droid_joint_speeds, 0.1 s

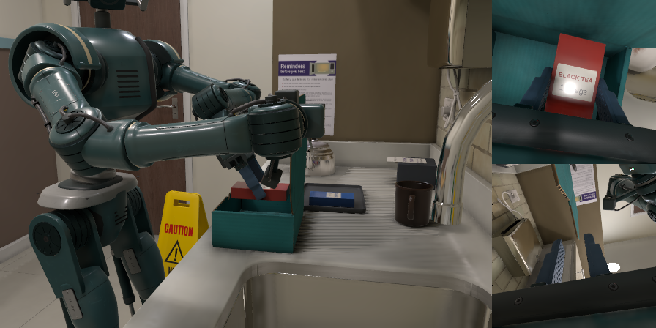R joints 59 40 -38 52 -36 95 97, 555 -234 271, -6 100 1, -100 -6 -2, 28. L joints 75 -9 -88 82 -136 95 92, 471 -127 104, 52 4 -85, 7 -100 -1, 55. Torso joints 475. Base. Camera 685 -973 336, -28 94 -20, 96 28 0

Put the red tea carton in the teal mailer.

[0.00, 0.00, 0.00, 0.01, 0.00, -0.01, 0.00, 0.74, -0.02, -0.01, -0.02, -0.03, -0.02, -0.03, 0.00, 0.58, 0.000, 0.000, 0.000, 0.00]
